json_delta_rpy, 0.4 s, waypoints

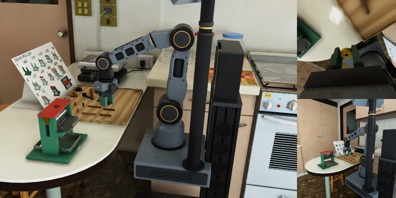R 343 13 891, -1 -1 -100, -46 -89 1, 29. Base. Camera -53 1248 1436, 15 -91 -38, -98 -18 2

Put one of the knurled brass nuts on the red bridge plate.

{"arm": {"position": {"x": 50.1, "y": 132.6, "z": 63.0}, "rotation": {"roll": 0.4, "pitch": 0.0, "yaw": 22.5}, "grip": 0.02}, "base": {"forward": -0.1, "left": 0.0, "turn_left": 0.0}}
